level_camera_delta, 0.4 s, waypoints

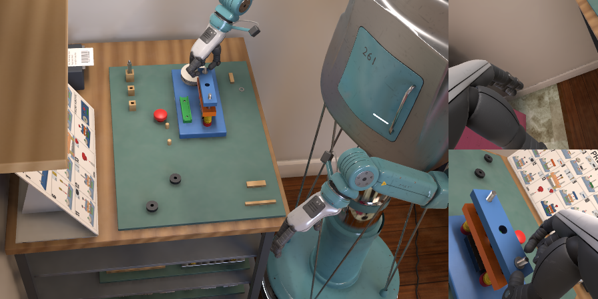R 40 1199 1301, 0 100 0, -77 0 -64, 18, tips 17 23 107, 17 70 107, 6 43 71. L 257 1184 770, 0 100 0, 84 0 55, 96, tips 15 12 123, 21 -106 124, 4 -106 125. Base. Camera 2105, 6 76 65, 100 -8 0

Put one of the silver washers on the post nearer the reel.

R515475510501501500494t500503499i500496499m500500499 L500499500 B500500500
